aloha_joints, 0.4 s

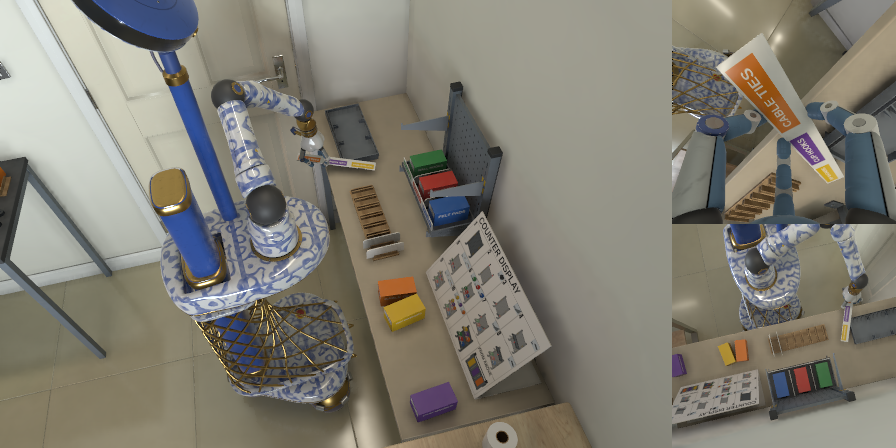R joints -99 57 -48 106 55 42 18, 295 401 844, 10 -1 -99, 99 7 10, 45, tips 0 -26 145, 32 18 146, -25 14 145. Torso joints 577. Base. Camera 56 -964 2217, 12 60 -79, 95 -29 -8
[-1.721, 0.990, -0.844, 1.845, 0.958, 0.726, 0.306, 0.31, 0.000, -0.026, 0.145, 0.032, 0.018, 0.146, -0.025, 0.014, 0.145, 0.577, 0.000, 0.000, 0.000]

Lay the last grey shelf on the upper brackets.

[-1.760, 1.067, -0.884, 1.775, 1.002, 0.797, 0.605, 0.22, 0.000, -0.028, 0.146, 0.022, 0.014, 0.144, -0.021, 0.017, 0.145, 0.577, 0.000, 0.000, 0.000]
